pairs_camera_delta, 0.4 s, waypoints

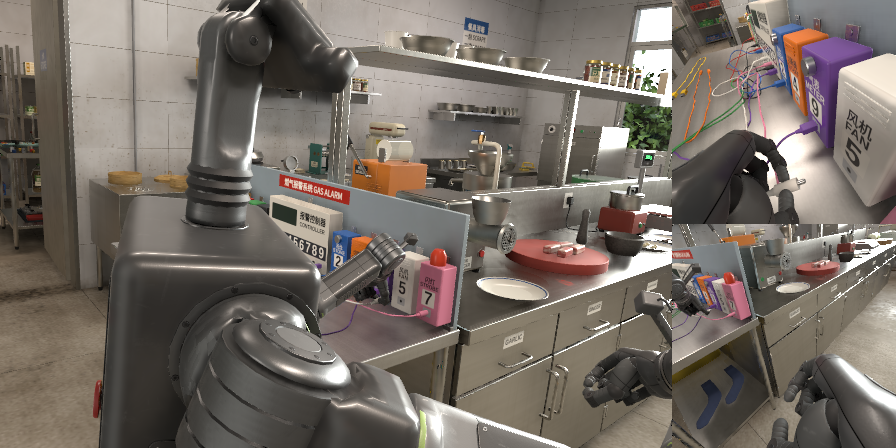R 376 256 789, -65 62 44, 44 -16 88, 10, tips 18 29 106, 17 65 108, 7 43 74, -10 40 66, -21 40 59. L 107 202 1329, 27 85 45, 62 21 -75, 1, tips 18 -34 107, 21 -56 109, 6 -45 63, -10 -44 55, -22 -42 51. Base. Camera 526, 6 -98 -21

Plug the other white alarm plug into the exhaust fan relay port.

R: position x=-2 y=-1 z=+2 rotation rx=-0.1 ry=+0.0 rz=-0.1 grip=+1 thumb thumb_x=-1 thumb_y=+0 thumb_z=+0 index index_x=+0 index_y=+0 index_z=+0 middle middle_x=+0 middle_y=+0 middle_z=+0 ring ring_x=+0 ring_y=+0 ring_z=+0 little little_x=+0 little_y=+0 little_z=+0 | L: position x=-1 y=+1 z=+2 rotation rx=-0.2 ry=+0.0 rz=-0.2 grip=-1 thumb thumb_x=+2 thumb_y=-9 thumb_z=-4 index index_x=+0 index_y=+11 index_z=-8 middle middle_x=+0 middle_y=+0 middle_z=+0 ring ring_x=+0 ring_y=+0 ring_z=+0 little little_x=+0 little_y=+0 little_z=+0 | base forward=-1 left=+1 turn_left=+0.0
